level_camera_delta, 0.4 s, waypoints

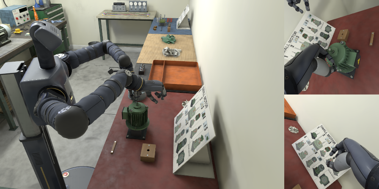R 74 559 834, 34 94 7, 87 -34 36, 7, tips 15 31 124, 15 63 125, 6 43 74, -10 40 66, -22 39 60. L -52 686 1028, 1 100 0, -60 1 80, 3, tips 16 -33 124, 16 -57 125, 7 -45 63, -10 -42 56, -22 -42 51. Base. Camera 873, -1 54 84, 100 1 0

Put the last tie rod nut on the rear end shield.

R500500500500500500499t501501500i500500500m500500499r500500499l500500500 L500500499500500500503t500502500i500498500m500500501r500501501l500500500 B500500500
